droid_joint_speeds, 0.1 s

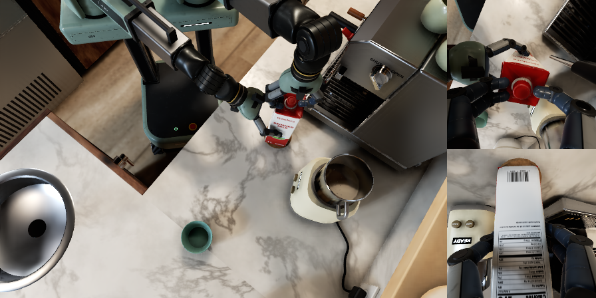R joints -38 90 132 36 -45 -136, 557 359 115, 30 76 -57, -93 36 -1, 63, tips 0 -42 145, 12 38 146, -12 37 147. L joints 21 112 168 0 -111 -123, 563 364 225, 1 0 -100, 22 98 0, 34, tips 0 26 130, 12 -25 130, -12 -25 130. Torso joints 672. Camera 880 162 894, -31 3 -95, 13 99 -1

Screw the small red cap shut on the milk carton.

[0.00, 0.00, 0.000, 0.00, 0.00, 0.00, 0.62, 0.000, 0.000, 0.000, 0.000, 0.000, 0.000, 0.000, 0.000, 0.000, 0.00, 0.00, 0.000, 0.00, 0.00, 0.00, 0.73, 0.000, 0.000, 0.000, 0.000, 0.000, 0.000, 0.000, 0.000, 0.000, 0.000]
